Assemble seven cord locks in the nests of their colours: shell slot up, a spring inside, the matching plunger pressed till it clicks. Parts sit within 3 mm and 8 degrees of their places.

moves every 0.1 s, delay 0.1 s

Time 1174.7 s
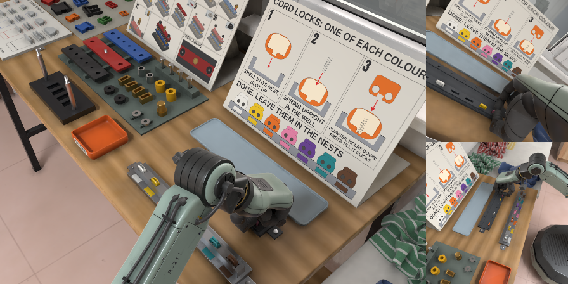C544 R519677375500600500584500554000t522547628i526564631m508553576r487551568e452654289

R498488501
R492486501
R478488502
R463490504
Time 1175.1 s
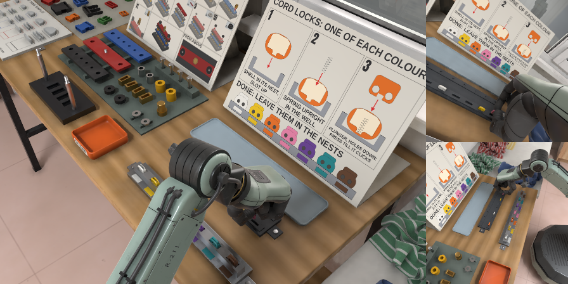C544 R517672375500600500584500554000t522547628i526564631m508553577r487551568e452653291

R453491506
R450490506
R452491505
R457493505
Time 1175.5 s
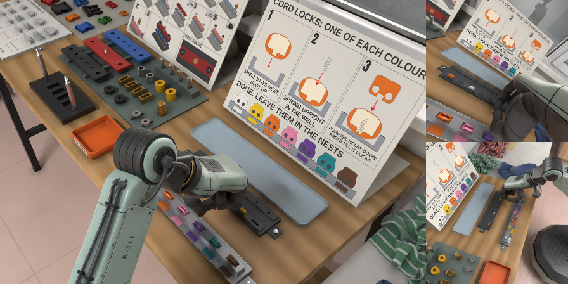C544 R497668378501600501584499554000t522547628i526564631m508553577r487551568e446655289

R469499504
R482504502
R492504501
hold
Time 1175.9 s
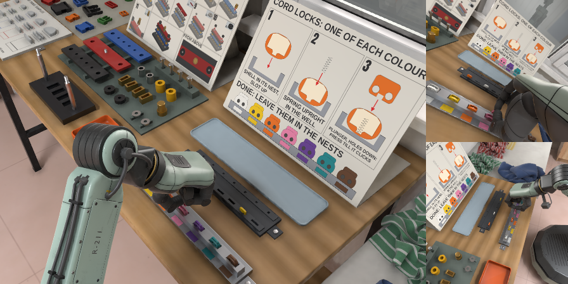C544 R485668379501600500584499554000t522547628i526564631m508553577r487551568e442655288

hold
R499502500
R499504499
R499505499
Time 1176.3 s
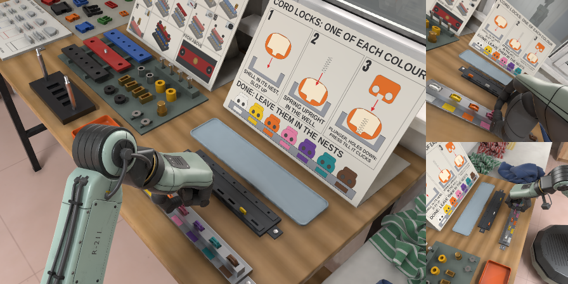C544 R485668379500600500584500554000t522547628i526564631m508553577r487551568e441655288

R500505500
R500504500
R500503500
hold
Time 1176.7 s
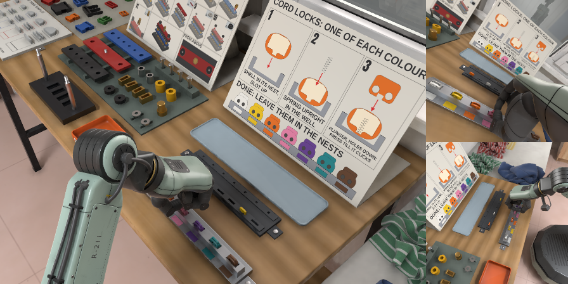C544 R484670379500600500584500554000t522547628i526564631m508553577r487551568e441656287

R501501501
R502500501
R502500501
R501501502
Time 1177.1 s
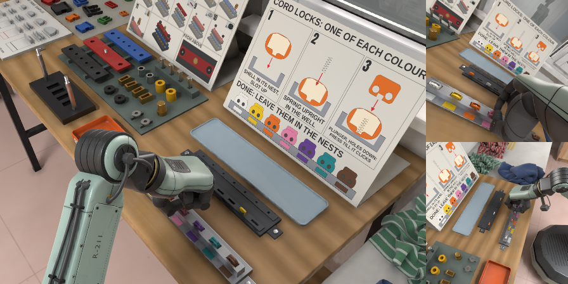C544 R485671379500600500584500554000t522547628i526565631m508553577r487551568e441656287

hold
R500500500
R500500499
R499500499
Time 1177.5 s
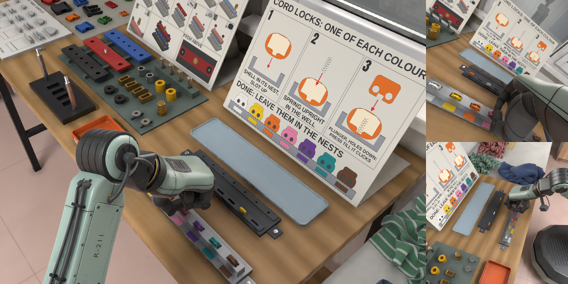C544 R485671379500600500584500554000t522547628i526565631m508553577r487551568e441656287

R499500499
hold
hold
R500502500t502509496m500501499r500501500
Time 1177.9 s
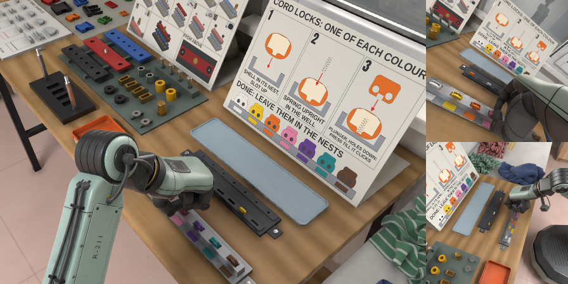C544 R485671379500600500584500554000t522547628i526565631m508553577r487551568e441656287

R499504499
R499505499
R500505500
R500504500
